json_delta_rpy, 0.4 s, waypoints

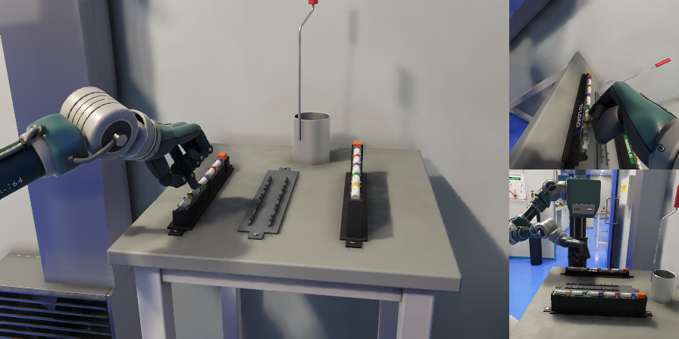R 493 -15 924, 41 27 -87, 14 92 35, 0, tips 21 44 81, 17 51 125, 6 44 75, -10 40 66, -22 38 60. Base. Camera 627 -779 1214, -5 94 -33, 100 4 -3

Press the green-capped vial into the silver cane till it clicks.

{"arm": {"position": {"x": 2.6, "y": 5.2, "z": 8.0}, "rotation": {"roll": -1.5, "pitch": 1.7, "yaw": 0.2}, "thumb": {"thumb_x": 0.0, "thumb_y": 0.1, "thumb_z": 0.1}, "index": {"index_x": 0.4, "index_y": -3.3, "index_z": -0.7}, "middle": {"middle_x": 0.2, "middle_y": -0.2, "middle_z": 0.0}, "ring": {"ring_x": 0.0, "ring_y": 0.0, "ring_z": -0.1}, "little": {"little_x": 0.4, "little_y": -0.1, "little_z": 0.6}}, "base": {"forward": 0.2, "left": 0.2, "turn_left": 0.1}}
